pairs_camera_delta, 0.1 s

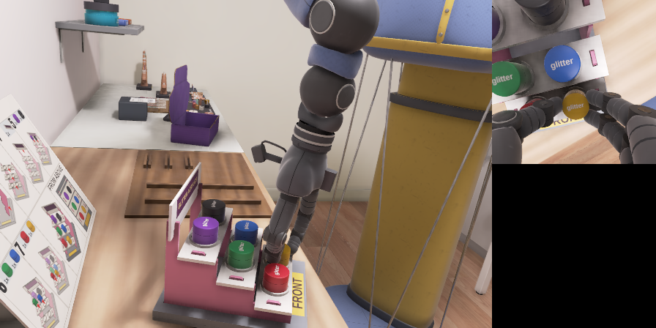R 56 135 642, -22 91 35, 41 -24 88, 29, tips 0 -26 177, 15 25 178, -15 25 178. Base. Camera 1198, 10 -94 -34

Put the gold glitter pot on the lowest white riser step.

position x=+0 y=+1 z=+0 grip=+2 thumb thumb_x=+0 thumb_y=-2 thumb_z=+0 index index_x=+0 index_y=+2 index_z=+0 middle middle_x=+0 middle_y=+2 middle_z=+0 | base forward=+0 left=+0 turn_left=+0.0
